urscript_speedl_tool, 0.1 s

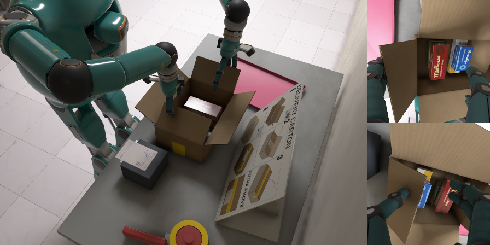R -35 833 768, 8 98 15, 12 -16 98, 70, tips 0 -44 145, 12 42 147, -12 42 147. L 138 815 873, -11 97 -20, -44 -23 -87, 126, tips 0 75 145, 12 -76 146, -12 -77 146. Base. Camera 993, 0 77 63, 100 0 0

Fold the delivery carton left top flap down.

speedl(in_tool([-0.001, 0.006, 0.101, 0.00, 0.00, 0.00]), a=5) # right
rq_move(118) # right
set_thumb([0.000, 0.000, 0.000]) # right
set_index([0.000, 0.000, 0.000]) # right
set_middle([0.000, 0.000, 0.000]) # right
speedl(in_tool([0.003, 0.155, 0.005, 0.22, 0.05, 0.00]), a=5) # left
rq_move(0) # left
set_thumb([0.000, 0.000, 0.000]) # left
set_index([0.000, 0.000, 0.000]) # left
set_middle([0.000, 0.000, 0.000]) # left
set_base([0.000, 0.000, 0.00])
